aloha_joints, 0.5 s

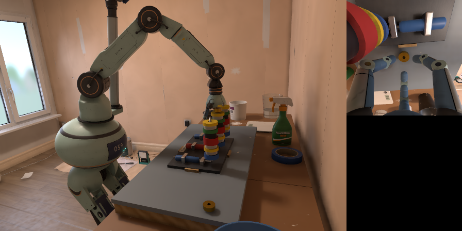R joints -21 36 94 -4 42 -122, 483 195 867, 0 1 -100, -82 57 1, 43, tips 0 -29 146, 25 15 147, -26 14 146. Torso joints 263. Base. Camera 713 -818 1196, -39 88 -25, 92 38 -8
[-0.365, 0.633, 1.636, -0.069, 0.737, -2.121, 0.30, 0.000, -0.029, 0.146, 0.025, 0.015, 0.147, -0.026, 0.014, 0.146, 0.263, 0.000, 0.000, 0.000]

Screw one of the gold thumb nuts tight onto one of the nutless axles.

[-0.362, 0.701, 1.633, -0.074, 0.671, -2.116, 0.24, 0.000, -0.025, 0.146, 0.020, 0.012, 0.146, -0.022, 0.012, 0.146, 0.263, 0.000, 0.000, 0.000]
